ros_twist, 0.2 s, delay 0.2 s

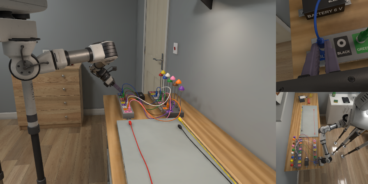R 466 596 59, 66 26 -70, 37 -93 0, 11. Base. Camera 837 -734 442, -18 95 -28, 98 19 3

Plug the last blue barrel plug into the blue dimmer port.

twist: {linear: {x: -0.004, y: -0.003, z: -0.036}, angular: {x: -0.02, y: 0.02, z: -0.01}}
gripper: {position: 0.000}
cmd_vel: {linear: {x: 0.000, y: 0.000}, angular: {z: 0.00}}
